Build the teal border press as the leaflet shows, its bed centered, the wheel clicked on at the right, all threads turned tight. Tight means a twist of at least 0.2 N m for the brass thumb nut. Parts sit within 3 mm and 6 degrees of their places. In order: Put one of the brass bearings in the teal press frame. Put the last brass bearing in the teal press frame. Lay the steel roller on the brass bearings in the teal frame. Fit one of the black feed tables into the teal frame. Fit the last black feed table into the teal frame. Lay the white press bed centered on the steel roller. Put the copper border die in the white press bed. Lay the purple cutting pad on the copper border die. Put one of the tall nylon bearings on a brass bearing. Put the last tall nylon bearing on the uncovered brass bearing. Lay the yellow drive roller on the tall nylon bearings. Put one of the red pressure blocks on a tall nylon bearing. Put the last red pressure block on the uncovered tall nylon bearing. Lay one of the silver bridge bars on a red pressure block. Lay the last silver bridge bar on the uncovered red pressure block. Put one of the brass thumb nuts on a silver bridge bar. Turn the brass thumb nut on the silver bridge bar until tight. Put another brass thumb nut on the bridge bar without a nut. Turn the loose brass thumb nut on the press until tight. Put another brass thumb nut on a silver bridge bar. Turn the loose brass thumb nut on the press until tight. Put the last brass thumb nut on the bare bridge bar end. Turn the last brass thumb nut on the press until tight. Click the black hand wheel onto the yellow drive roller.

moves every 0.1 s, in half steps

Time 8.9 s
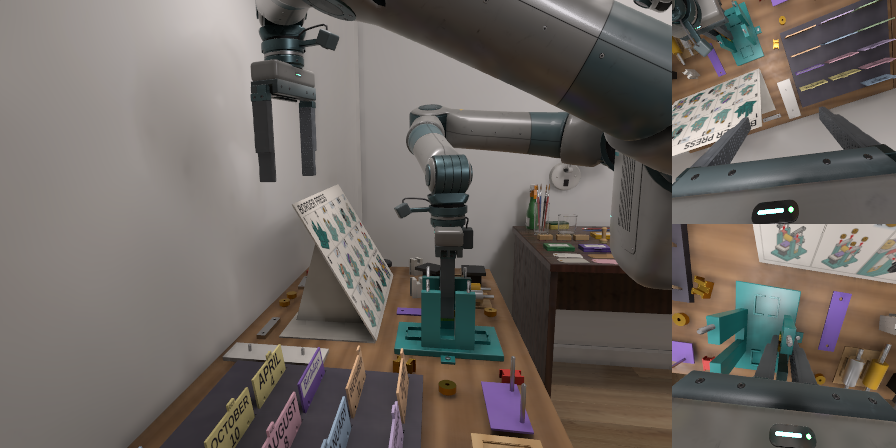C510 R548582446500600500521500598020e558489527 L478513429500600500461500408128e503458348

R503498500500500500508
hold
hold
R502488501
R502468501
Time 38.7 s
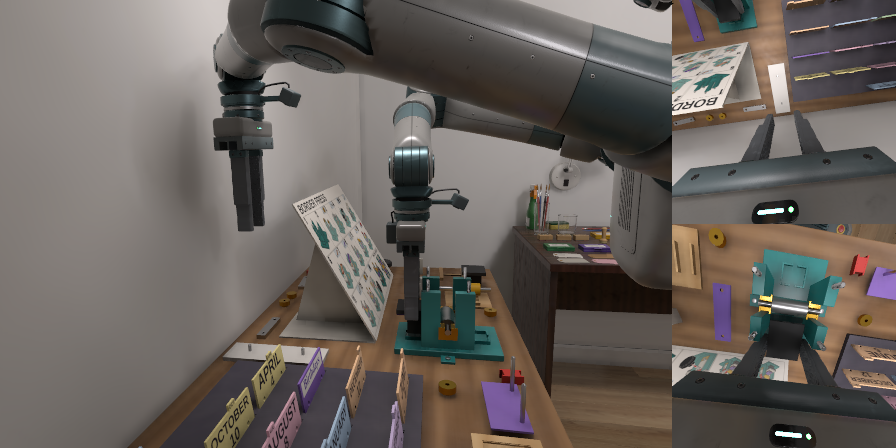C510 R531578440500600500479500402057e554477514 L461533426500600500479500402037e499469349

R502512501
R502514501
R502510501
hold
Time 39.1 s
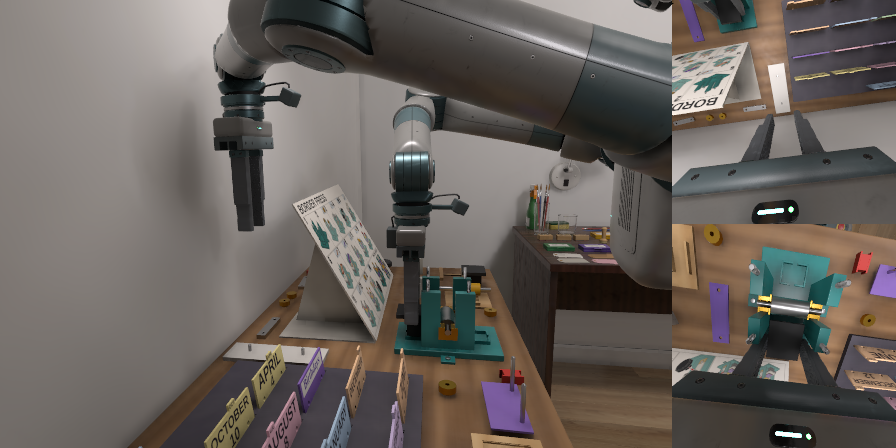C510 R531580440500600500479500402057e554478514 L461533426500600500479500402037e499469349

hold
hold
R503498500500500500510
R503498500500500500508
hold
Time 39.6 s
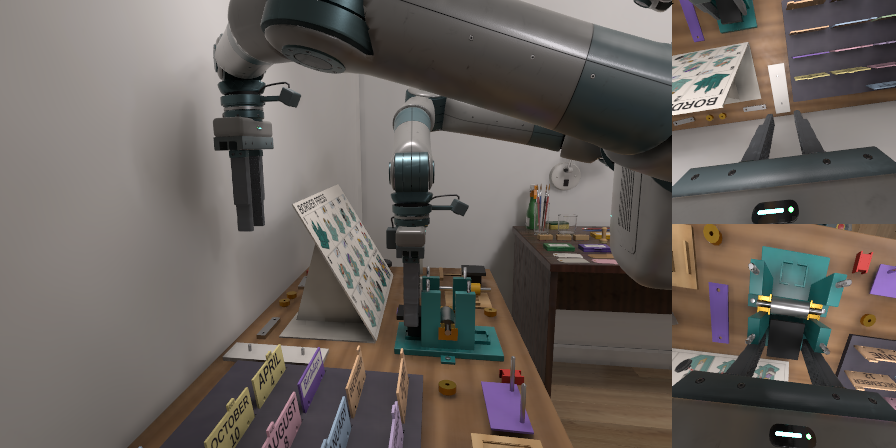C510 R530580440500600500479500402067e553478514 L461533426500600500479500402037e499469349

hold
R502496501
R502478501
R500454503
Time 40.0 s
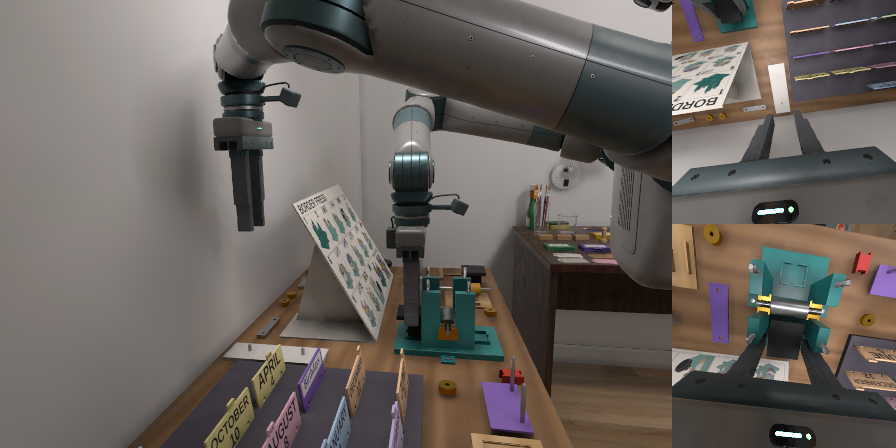C510 R530580440500600500479500402065e554478514 L461533426500600500479500402037e499469349

R502422511500504500500e521450512
R503402524500510500503e533436523
R501404554500522500500
R499426585503534500500
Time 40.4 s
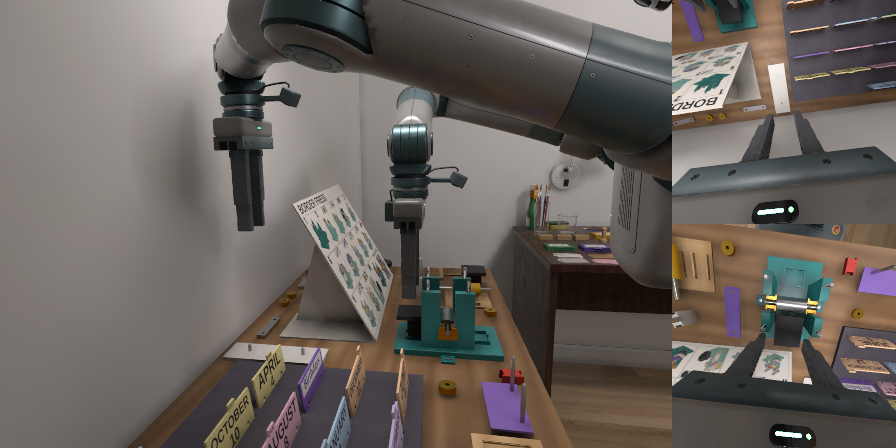C510 R530566443500600500474500403068e558469518 L461533426500600500479500402037e499469349

R502458616503548500500
R511486635504558498500
R532504639502566497500
R554512636502572497500e586496594
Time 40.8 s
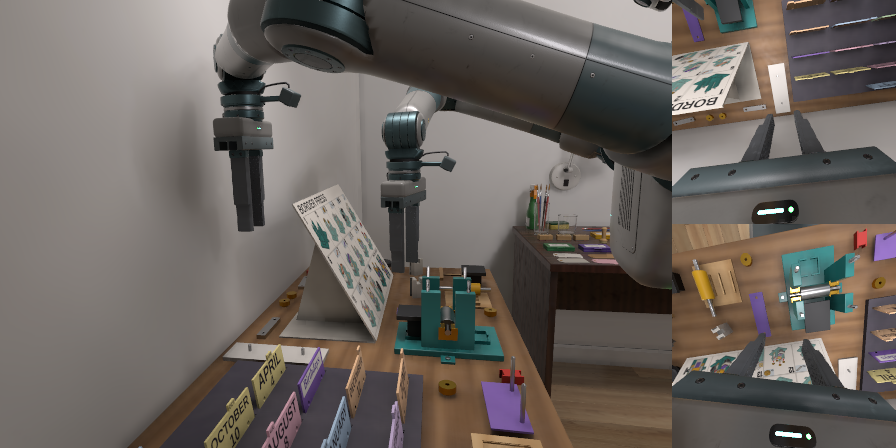C510 R531562463501600501447501415068e570465532 L461533426500600500479500402037e499469349

R580512622504574498500
R598514610505576496500
R611514600503576495500
R615514597503576495500
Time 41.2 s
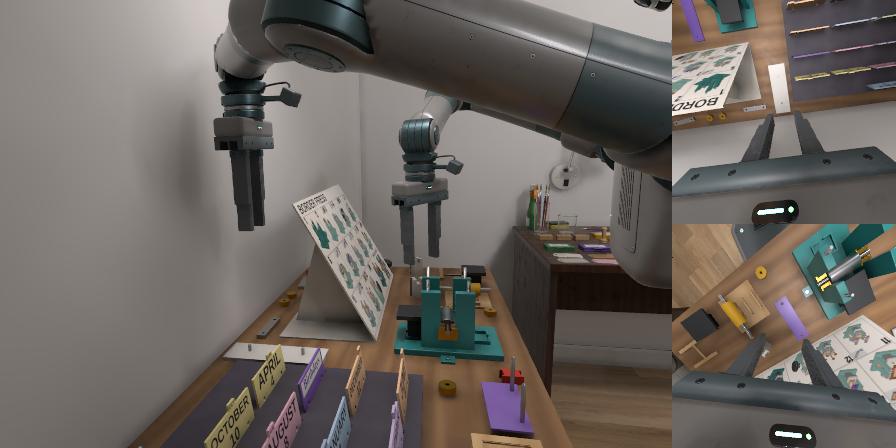C510 R545564482503600502416503445068e586464547 L461533426500600500479500402037e499469349

R616514596503574495500e616510579
R616514596502574494500e625514573
R617514591502574494500e637528576
R615514590501574496500e652558579
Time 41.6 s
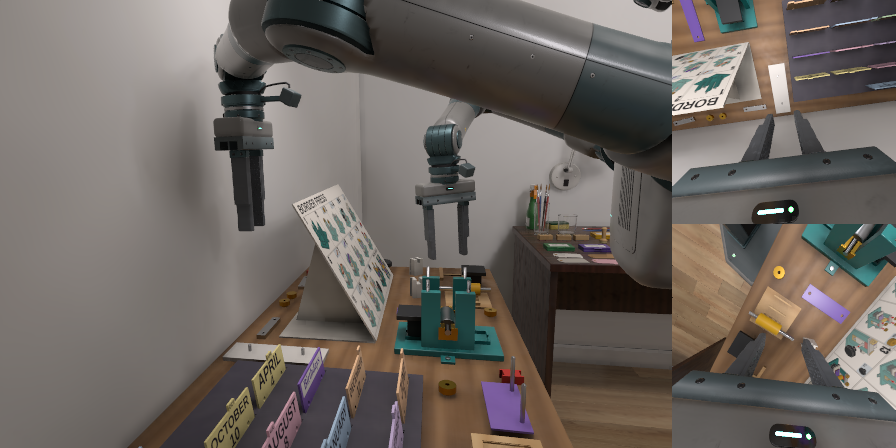C510 R564567498506600500401506485068e607466560 L461533426500600499479500402037e499469349

R607514585501568496500
R594514575501560496500e639574556
R569520555501544496500e601568537
R545526534501528496500e562556524
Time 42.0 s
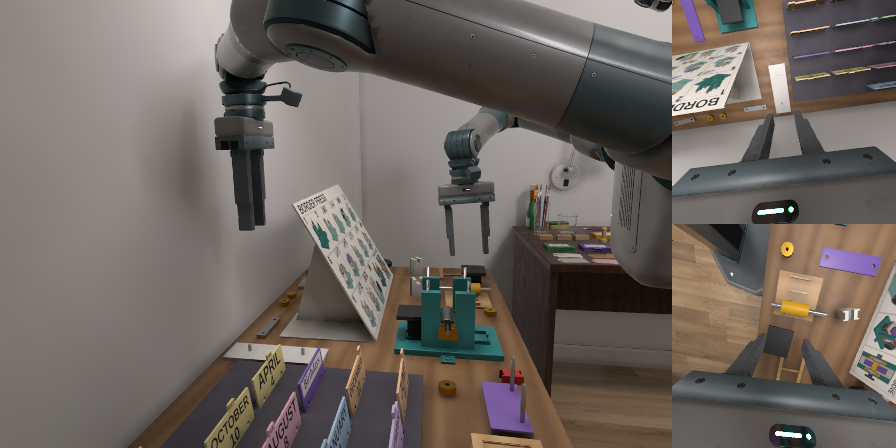C510 R579569511507600497402508520068e631478571 L462533426500600499479499402037e499469350

R523522516
R509512504501506498500
hold
hold
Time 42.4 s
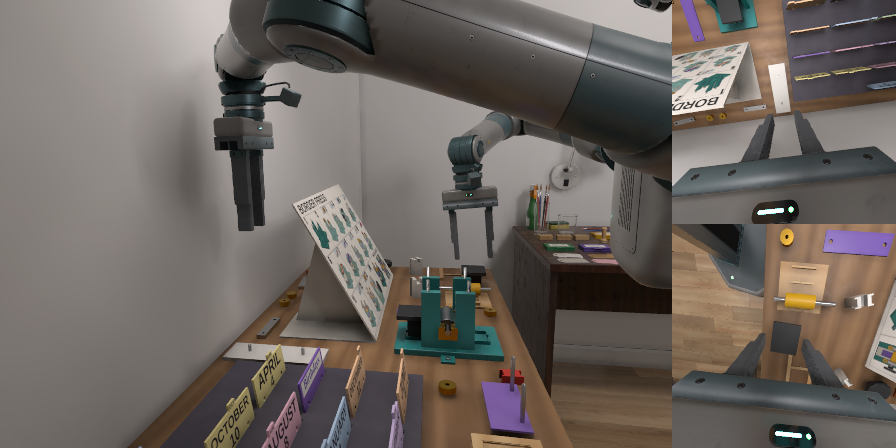C510 R582573513508600497404509526068e635482572 L461533426500600499479499402037e499470350

R501498498
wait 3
R500498497
hold
hold
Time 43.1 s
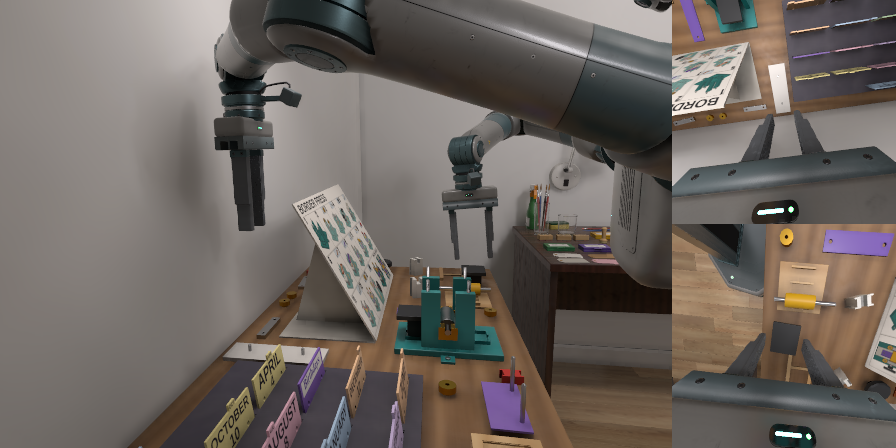C510 R582573513508600497404509526068e635482572 L462533426500600499479499402037e499470350

R501512496
R501526496
R501540496
R501546496
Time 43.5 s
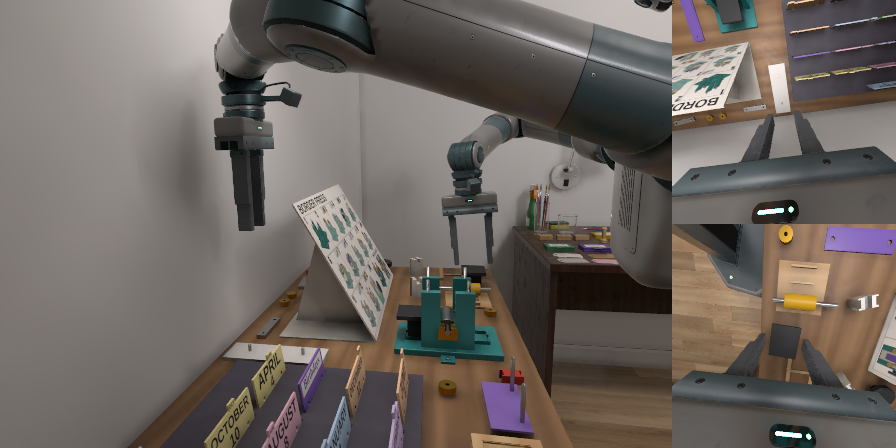C510 R582577513508600497404509526068e633484572 L462533426500600499479499402037e499470350

R500546497e483538503
R502540497e488538504
Re493528503
hold
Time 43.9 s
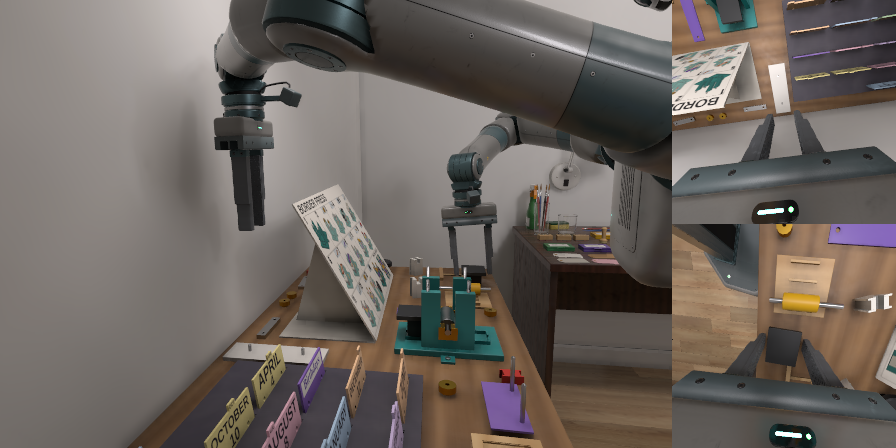C510 R582583512509600497404509526068e631489573 L461533426500600499479499402037e499469350

R501502498
R501500498
hold
R501498498500498500460
R501498498500498500460
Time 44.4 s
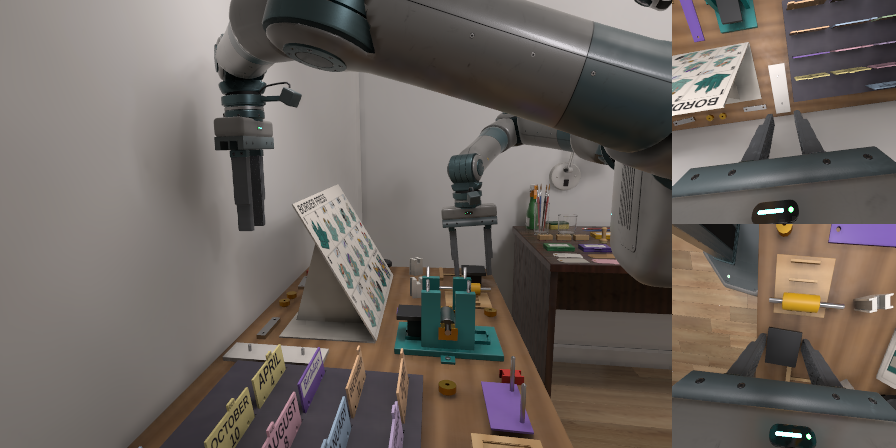C510 R582583512508600497404509526057e631490573 L461533426500600499479499402037e499469350

R501498498500500500460
R501498498502500501490
R501498498502500501490
R502498497500500500490
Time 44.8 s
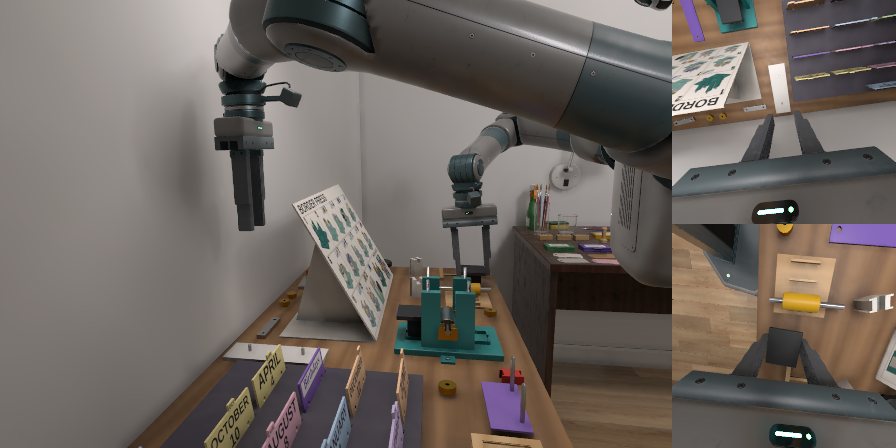C510 R582584513508600498404508526057e631490573 L462533426500600499479499402037e499469350

hold
hold
hold
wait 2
R501478498
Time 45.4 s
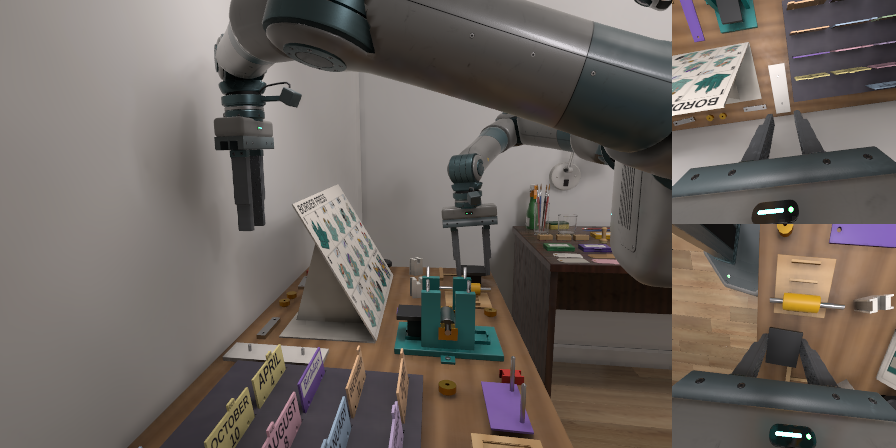C510 R582583512508600497404509526057e631490573 L462533426500600499479499402037e499469350

R501456498
R499422494502496501500
R498398486500492500500
R492386465500480500500e478434482
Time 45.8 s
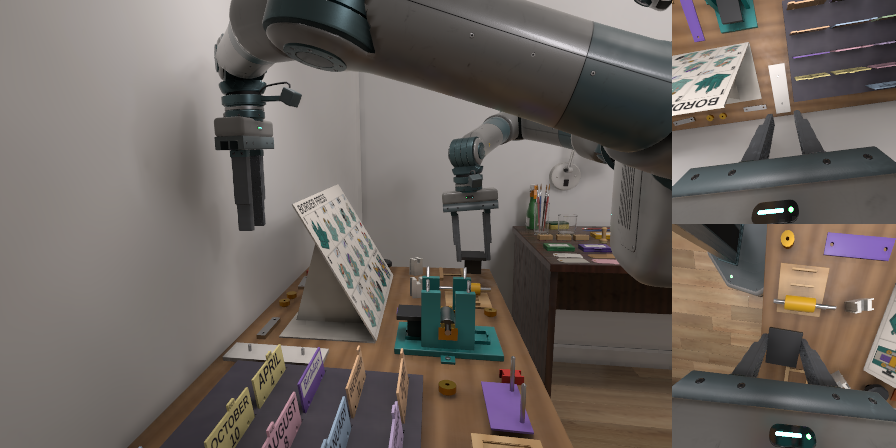C510 R581571511508600497403508523057e633486573 L462533426500600499479499402037e499469350

R487386442501468498500
R480402413501452498500
R475422392501438498500
R471442377500430500500
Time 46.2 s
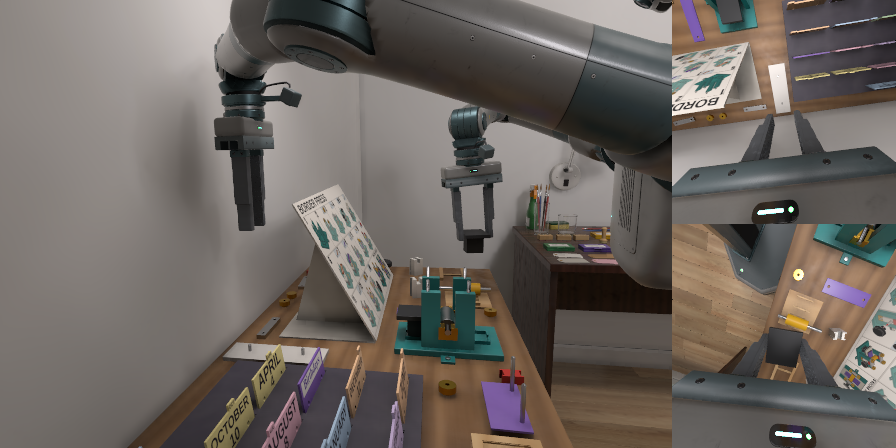C510 R578557500509600500400509501057e621473567 L462533426500600499479499402037e499470350

R469452371500426500500e350434422
R469458366498424499500e351442413
R469460366498424499500e357446400
R469462366497424500500e368456395
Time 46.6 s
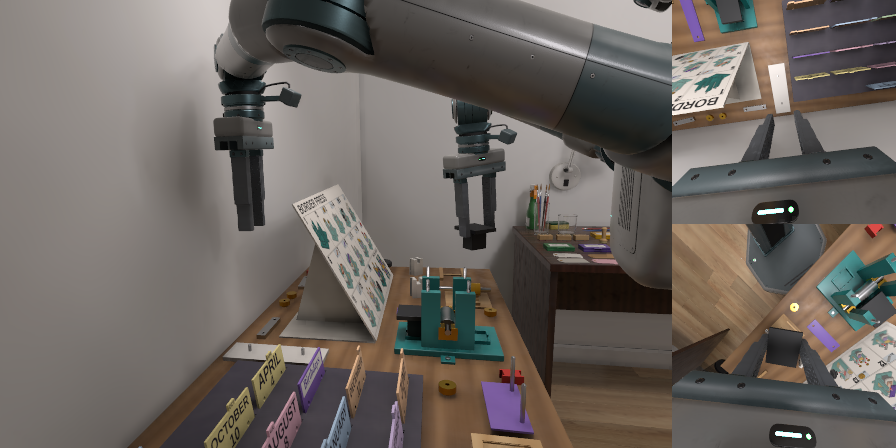C510 R572549477508600505411509455057e597462553 L461533426500600499479499402037e499469350

R468462365497424500500e375462388
R466462367497422500500e386470384
R468464368497424500500e396476381
R469468371499424502500
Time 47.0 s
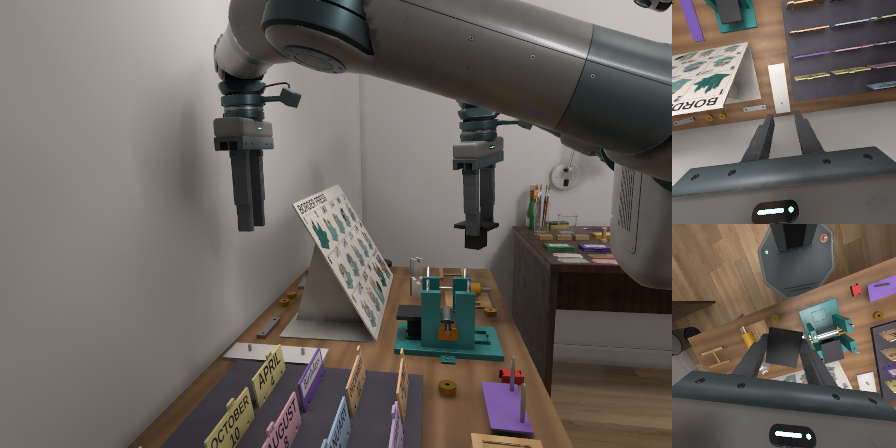C510 R567544458506600507435509425057e577455534 L461533426500600499479499402037e499470350

R471476374499428502500
R473498388499436502500
R478522406497446500500
R484544432497460500500
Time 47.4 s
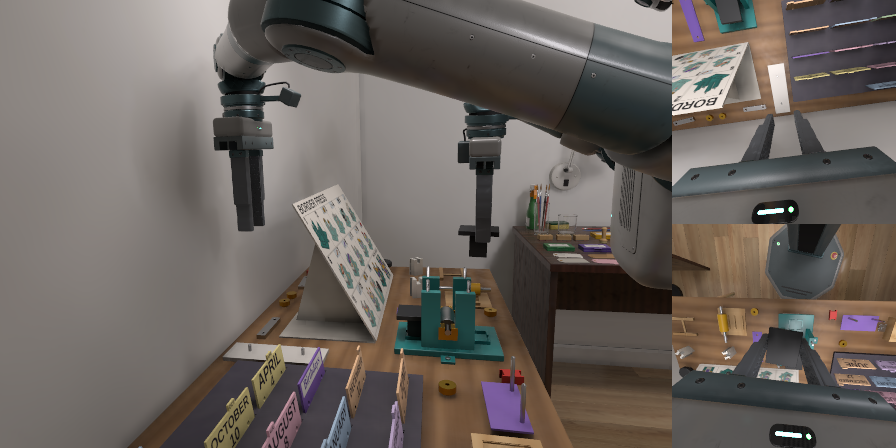C510 R562543437503600508470509405057e564455515 L461533426500600500479500402037e499469350

R492556455498474499500
R497560476499486502500
R501560488
R501558496499496502500
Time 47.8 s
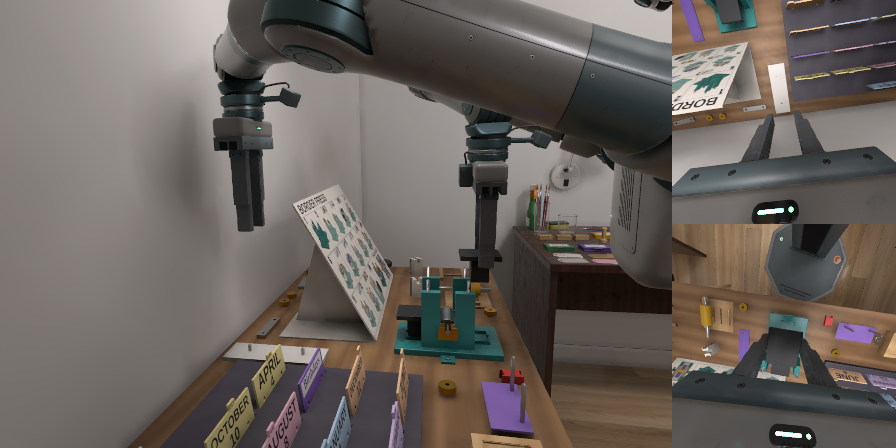C510 R561553433502600508479508403057e557462509 L461533426500600500479500402037e499469350

R503556500
R502556501
R503556502
R503556500
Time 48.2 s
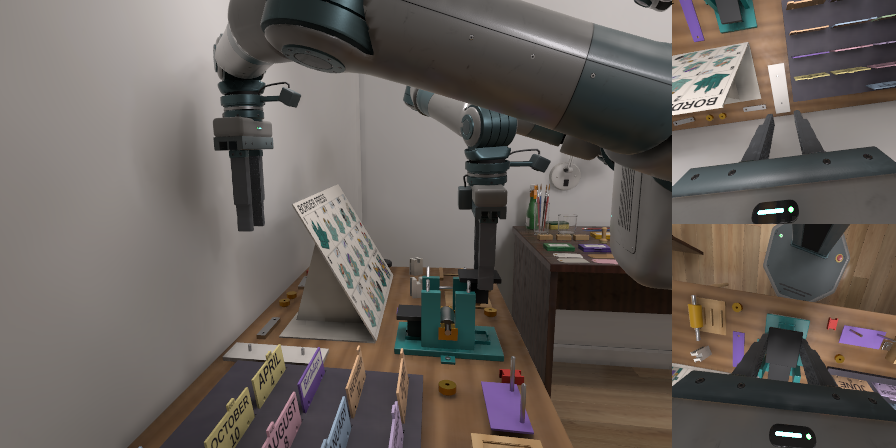C510 R561563433502600508479508402057e553468507 L461533426500600500479500402037e499469349

R504556501
R503556500e486538492
R503556502
R502552501
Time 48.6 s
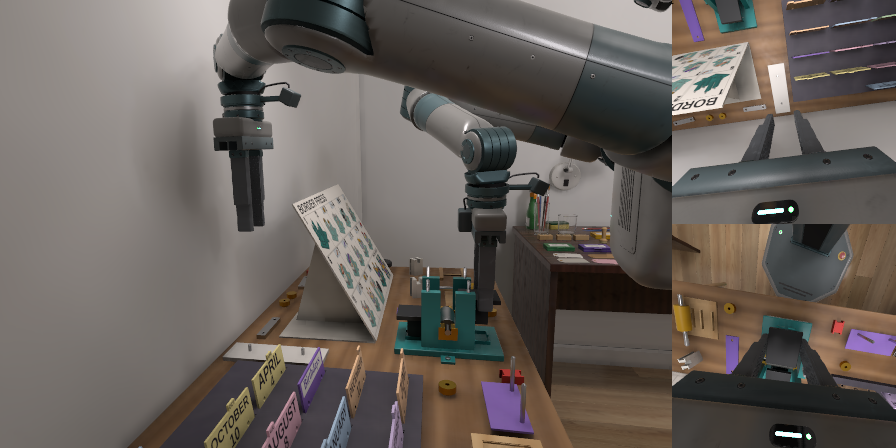C510 R561572433502600508479508402057e551475506 L461533426500600500479500402037e499469349

R502544501
R502530501
hold
hold
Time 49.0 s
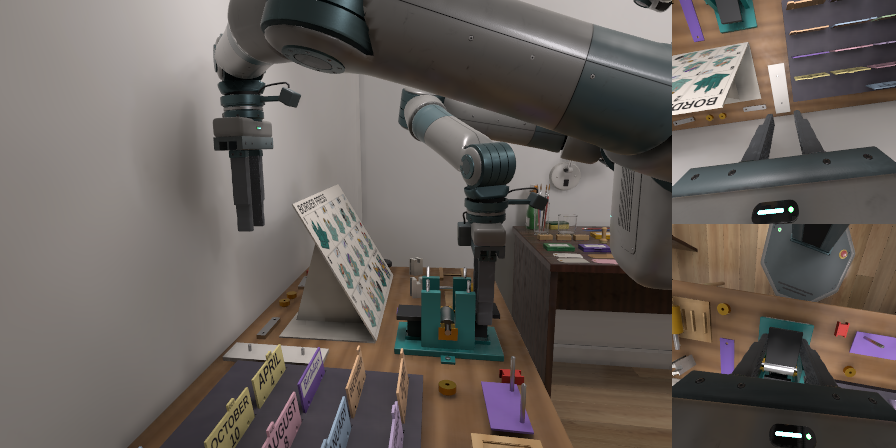C510 R561577433502600508479508402057e549479505 L461533426500600500479500402037e499469349

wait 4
R505498503
hold
hold
hold
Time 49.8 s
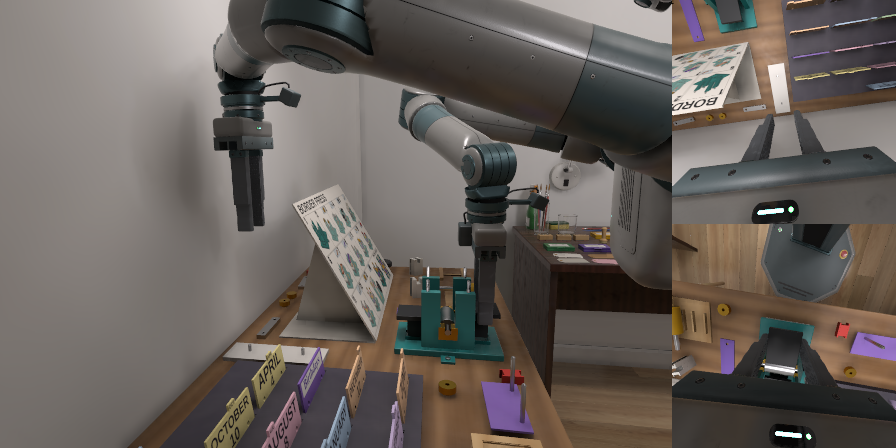C510 R561578433502600508479508402057e549479505 L461533426500600500479500402037e499469349

hold
R503502502503500500500
R503508502
R503512502
R504514501
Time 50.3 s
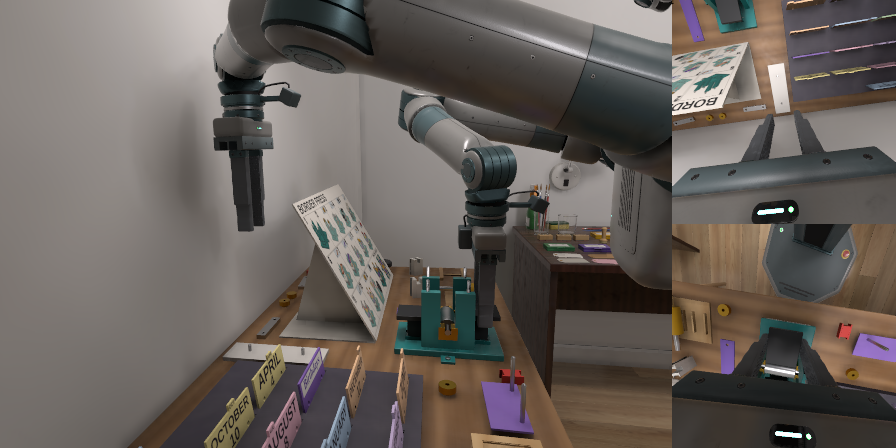C510 R561579433502600509479509403057e549480505 L461533426500600500479500402037e499470349

R503510500
hold
R502502501
hold
hold
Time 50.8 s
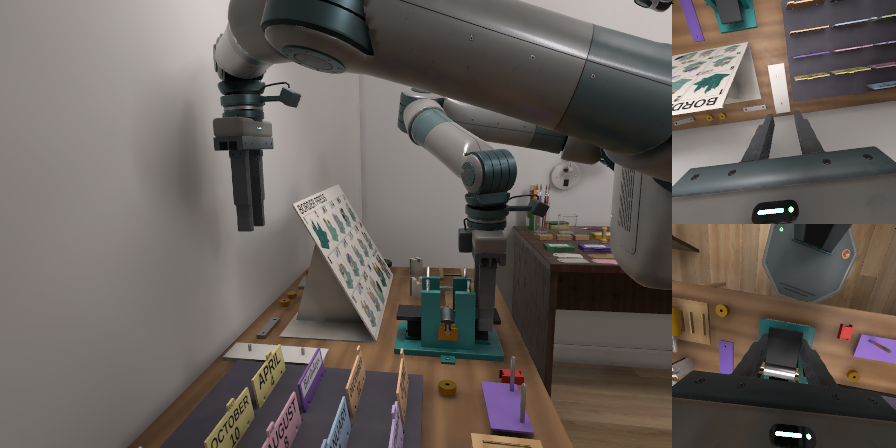C510 R561580433502600509479509403057e549481504 L461533426500600500479500402037e499470349

hold
R502498501500500500510
R502498501500500500508
hold
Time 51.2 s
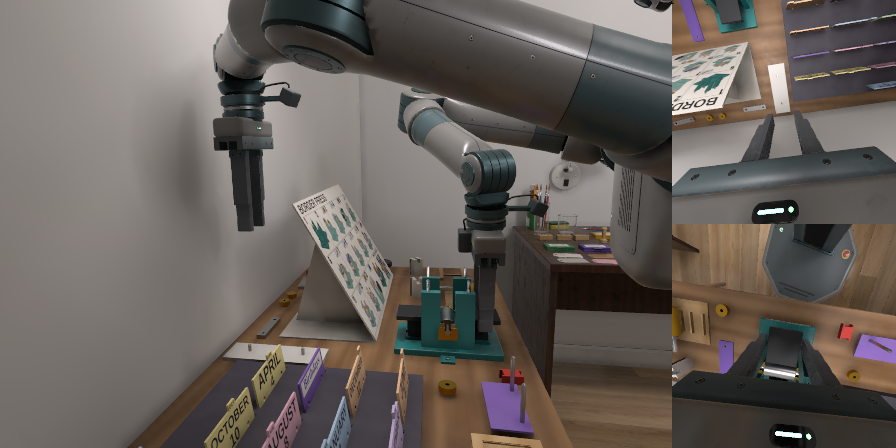C510 R561580433502600509479509403065e549481505 L461533426500600500479500402037e499470350

hold
R503488500 L504500501500492500500
R503468500 L509508501500476500500
R503436502 L514520500500456500500
R502404504 L520532499500434500500
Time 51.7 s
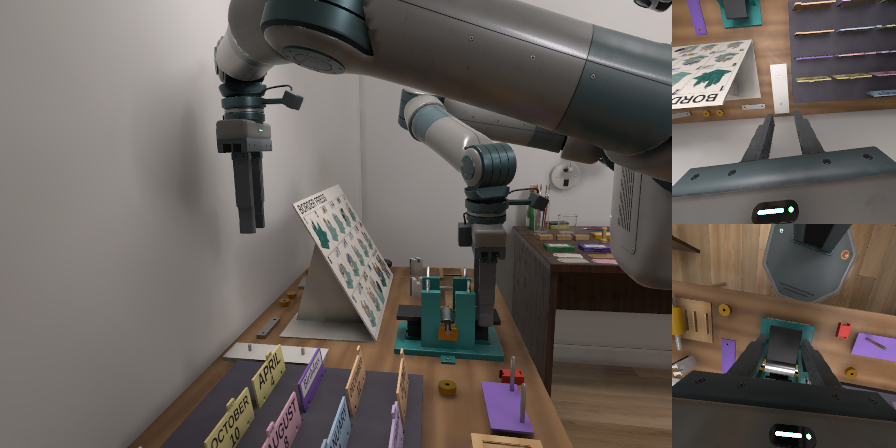C510 R561576433502600509479509403065e549478505 L462535426500600500490500401037e499470349

R502382518e542414534 L526540498502414501500e499504492
R502372538 L528546498500402500500e500504490
R501384569499500502500 L528550498500394500526e500502493
R499406599497500500500 L530550499500392500500
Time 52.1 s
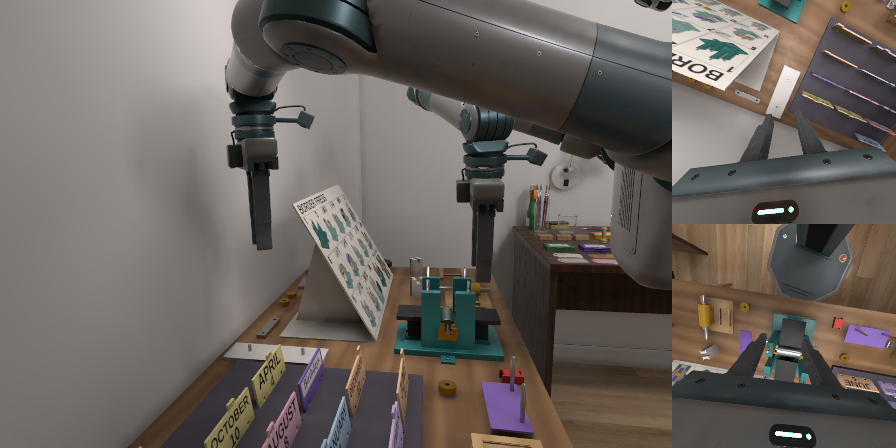C510 R561557438502600509479509403065e558464513 L466542425500600500540500408055e499470347

R497432623496500499500 L529552501500390500500
R499454638496500499500 L529552501500390500500
R498466643494500501500 L528552498500390500500e498506499
R498472645 L529552496501390498500e498504499
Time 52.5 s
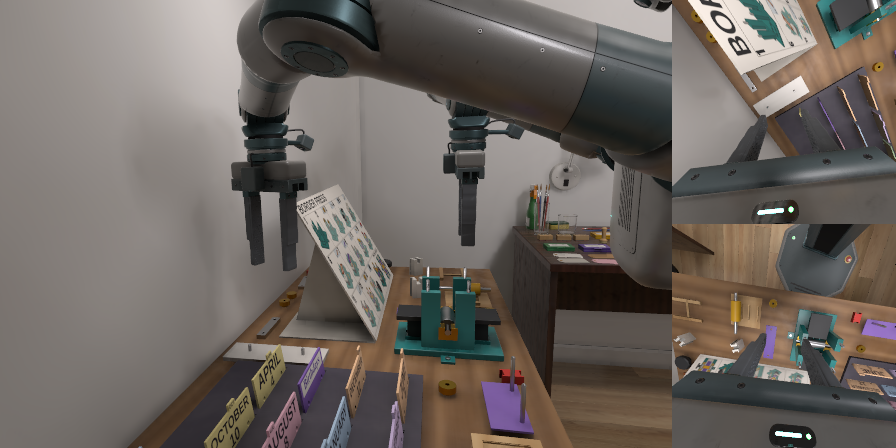C510 R560547459502600506479506402065e575463536 L470551425500600499586500449063e499471346

R498472645496500502500 L529552496500390500500e499502502
R497474647 L529552496500388500500e499504502
R497474647497500500500 L529552496500390500500e498504506
R496474646497500500500 L529552496500390500500e498504506
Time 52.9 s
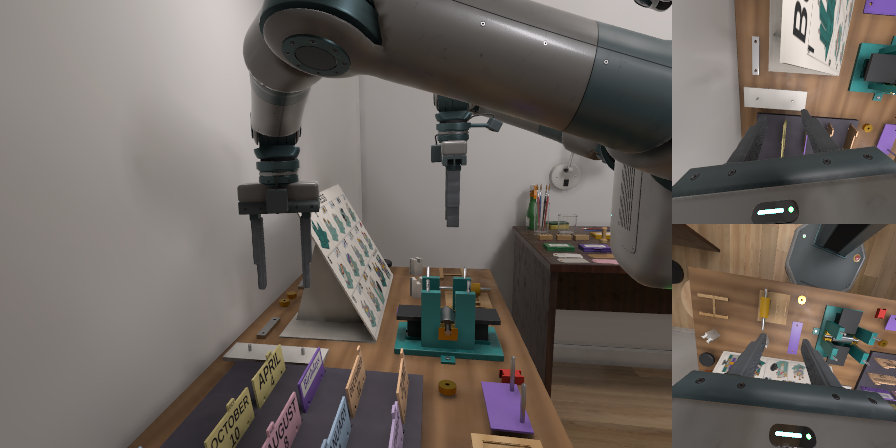C510 R559543483501600503479503402065e597468556 L474560425500600500600500509063e499471346

R496474641497500500500 L529552496500390500500e499502509
R496476634 L528552498502390501500e498504510
R497478615499500502500 L527552497502390501500e498506510
R497482591499500502500 L528552495501390498500e497506515
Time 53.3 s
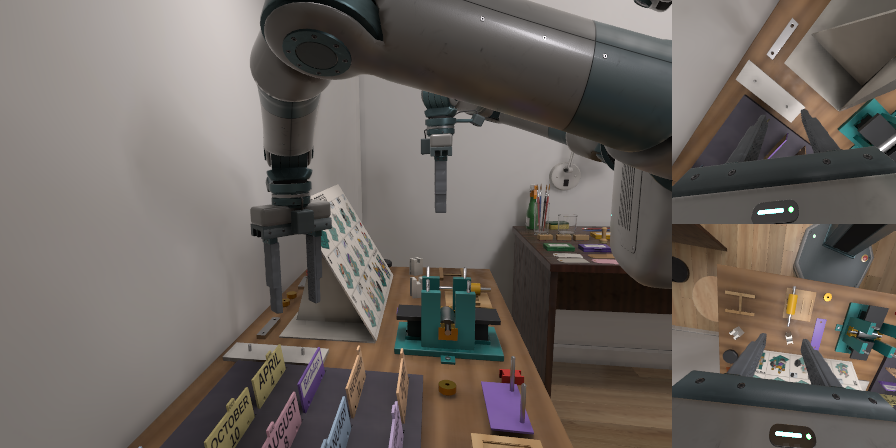C510 R558539505501600500480500402065e616474566 L479569424500600500576500565063e499471347

R499488560 L525550496501398498500
R499492533 L522544496501410498500
L518540495500430500500e492528501
L512538496500452500500e488540499
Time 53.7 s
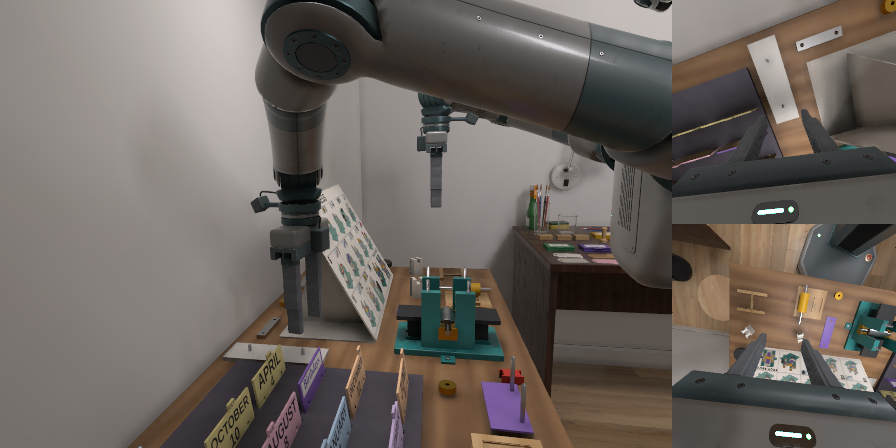C510 R558538513500600500480500402065e622476568 L482576424500600500533500594063e498472349

L508532496500472500500
L504520498
hold
hold
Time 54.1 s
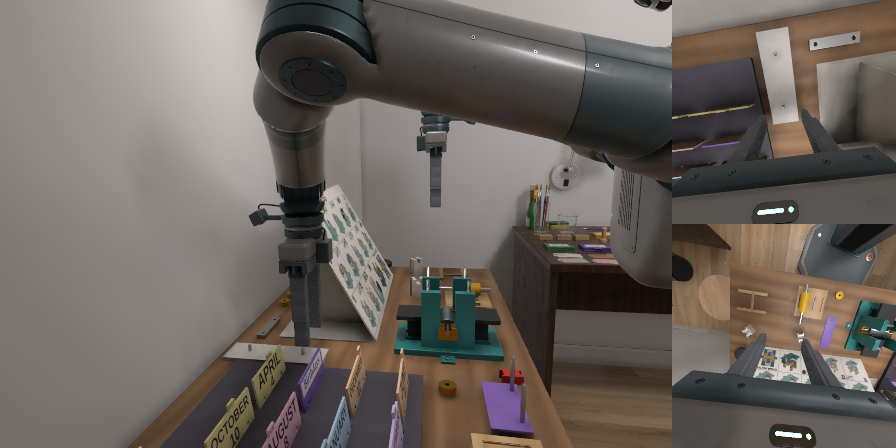C510 R558538513500600500480500402065e622475568 L483581424500600500521500598063e497476348

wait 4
R501498496
hold
hold
R501498496
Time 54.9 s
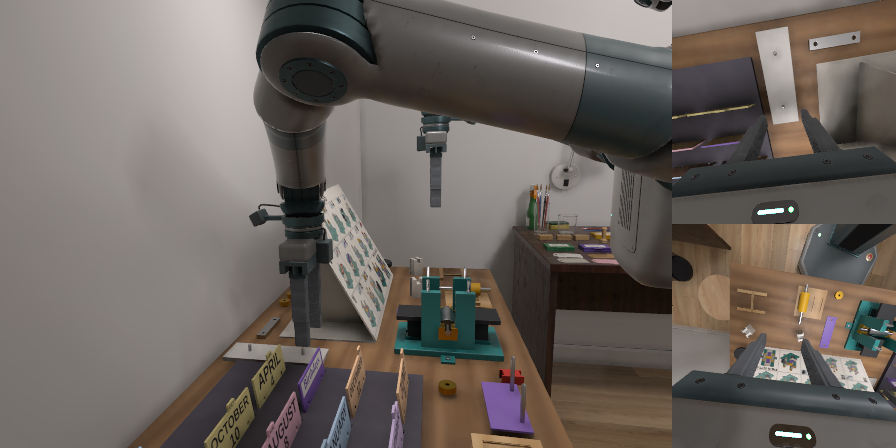C510 R558538513500600500480500402065e622475568 L483581424500600500521500598063e497476348

hold
hold
hold
L501512498
L500526500
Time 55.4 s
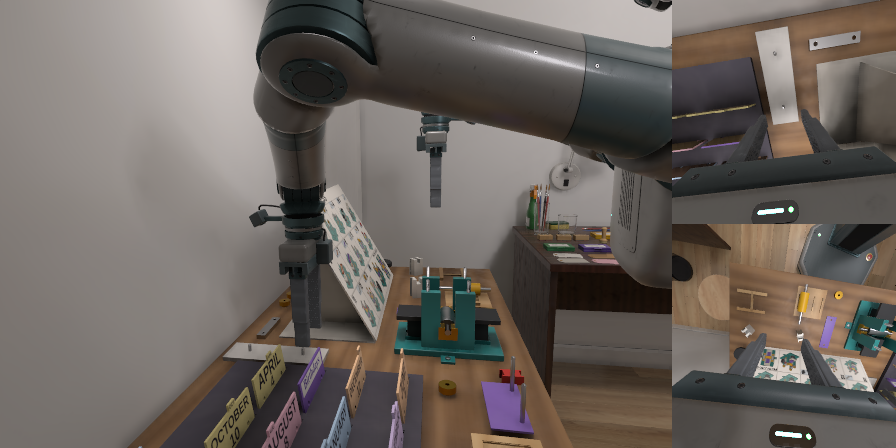C510 R558538513500600500480500402065e622475568 L483582424500600500521500598063e497476348

L500542500
L500548500
L500544500
L501538498
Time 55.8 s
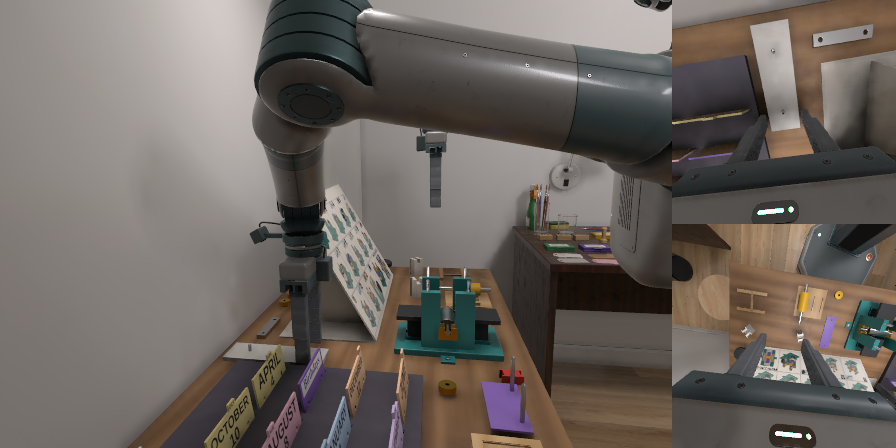C510 R557538513500600500479500402065e622475568 L483589424500600500521500598063e496481350

L501524498
L501512498
hold
hold
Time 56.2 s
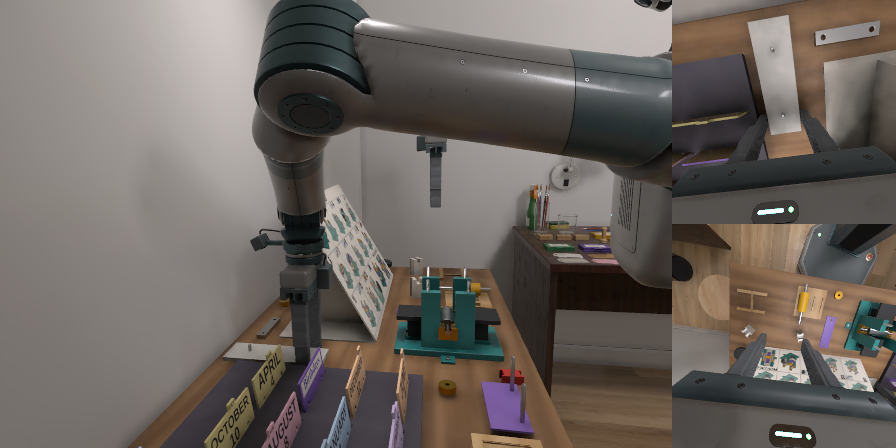C510 R558538513500600500480500402065e622475568 L483592424500600500521500598063e495483350

L501498498500500500460
L501498498500500500460
L501498498500500500460
L501498498500500500490
L501498498500500500490
L501498498500500500490
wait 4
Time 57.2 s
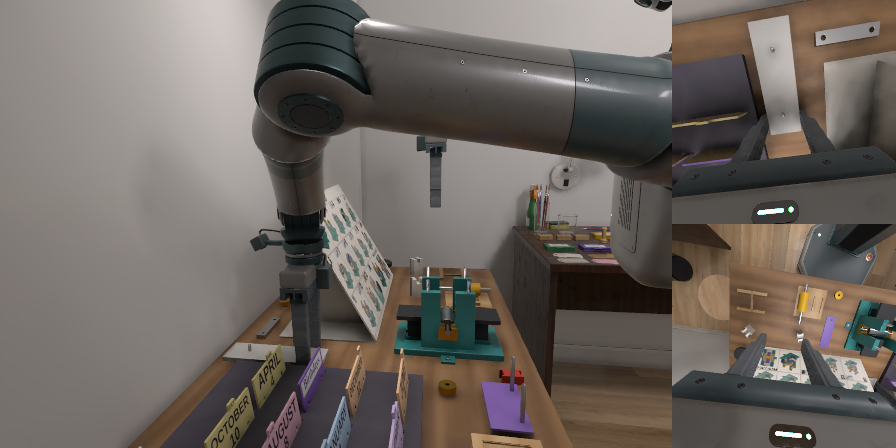C510 R557538513500600500479500402065e622475568 L483592424500600500521500598057e495483350

L501478498
L501454498
L501416498
L502388497e516438484
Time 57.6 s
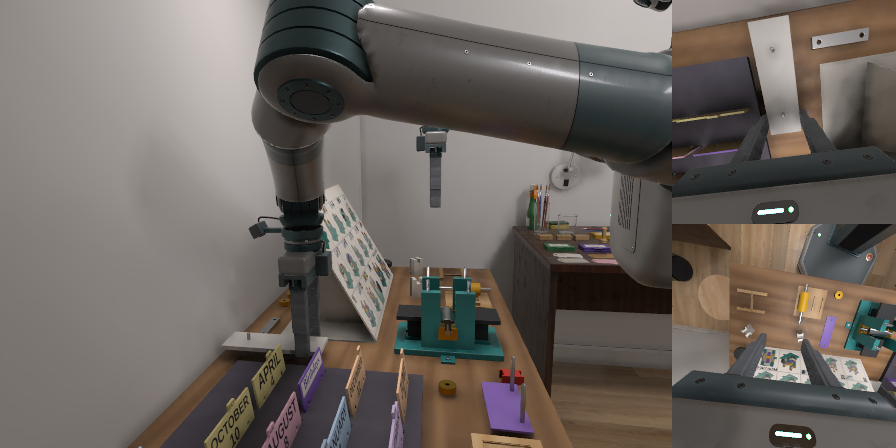C510 R557538513500600500480500402065e622475568 L483584424500600500521500598057e496480349

L501366498
L504358498
L511362498
L525376493
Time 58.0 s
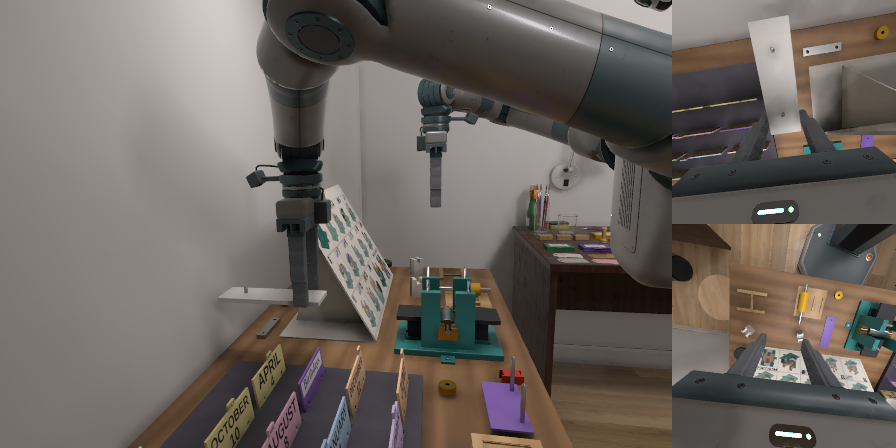C510 R558538513500600500479500402065e622475568 L483564424500600500521500598057e500468345

L555408487
L587440480e524450476
L618468475
L634486472500500500500
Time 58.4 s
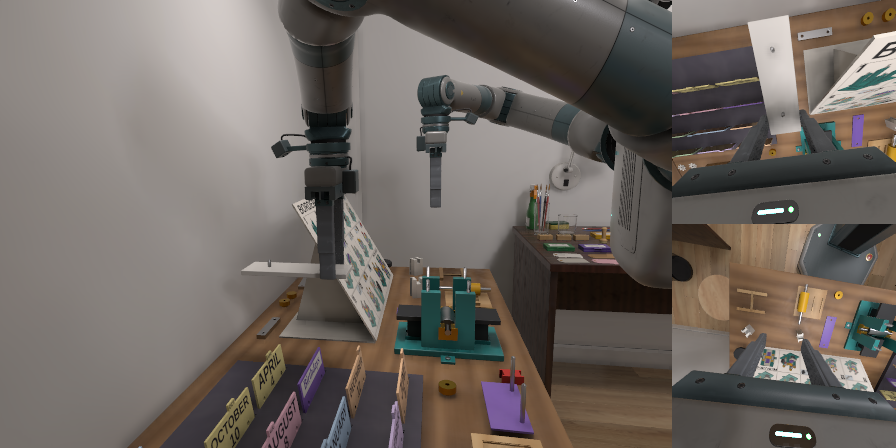C510 R557538513500600500479500402065e622475568 L497552421500600500521500598057e504459341

L645494474
L649498480
L649498492e514464529
L649500507e513460555
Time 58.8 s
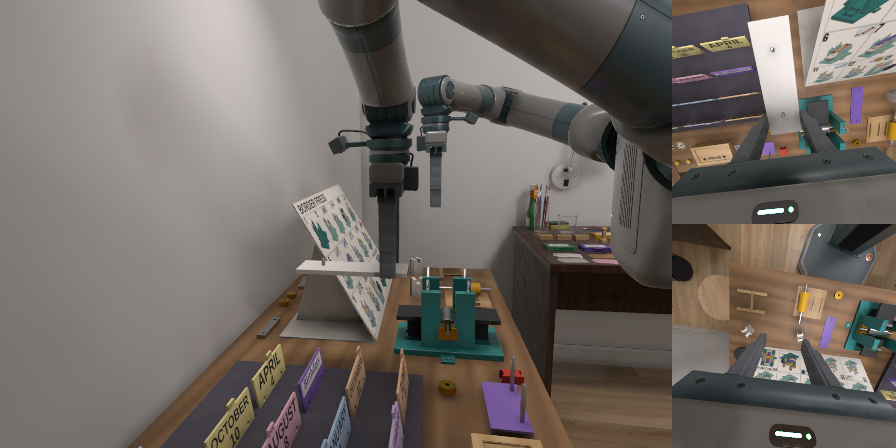C510 R557538513500600500479500402065e622475568 L521552419499600500521500598057e507453340

L646500524e513458582
L645500540e515460608
L643500551e519462626
L637502555e525464635
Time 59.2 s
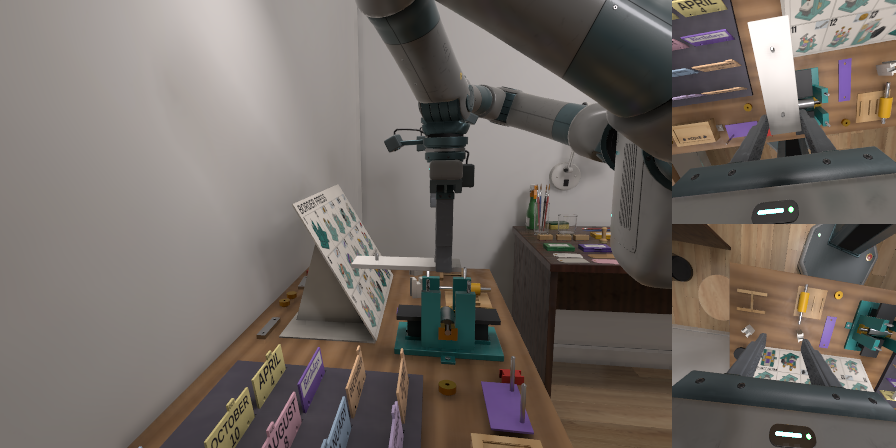C510 R557538513500600500479500402065e621475568 L544552425499600500521501598057e510446356

L625514551
L606530545
L573546529
L543556515
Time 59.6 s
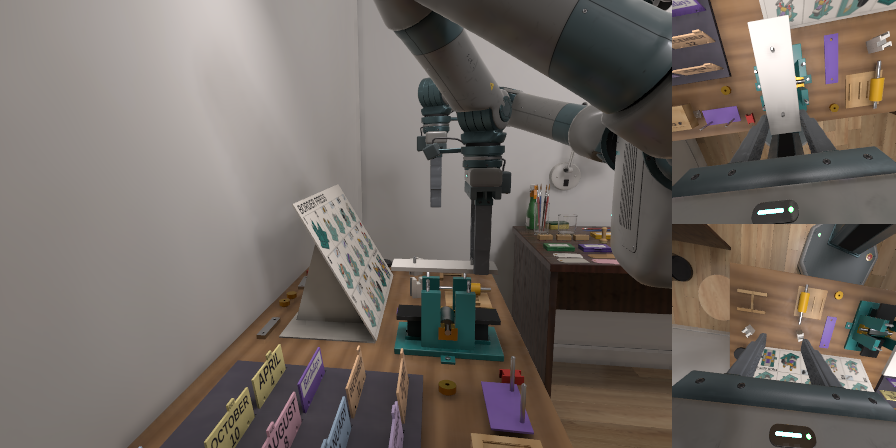C510 R558538513500600500479500402065e621475568 L559556432499600499521501598057e514443377

L520560507
L509560501
L506560499e488538538
L504558498e489538536
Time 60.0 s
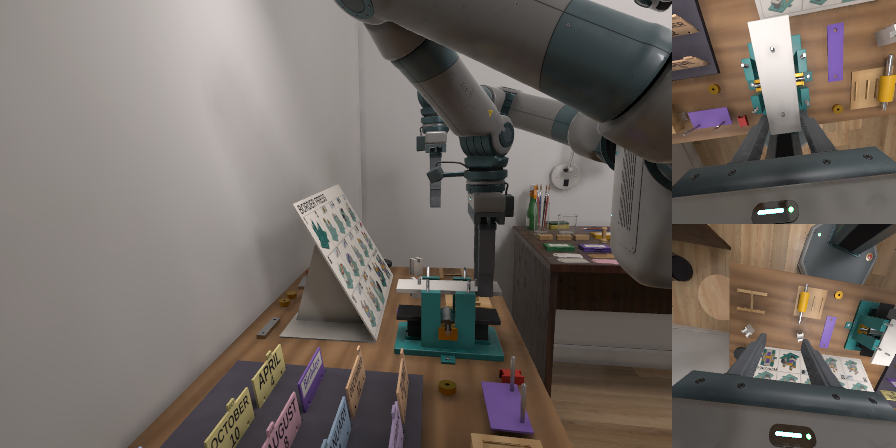C510 R557538513500600500480500402065e621475568 L561566433500600500521500598057e512449385

L502554497e490538532
L501548498e489538526
L500532497e491526516
L500516497
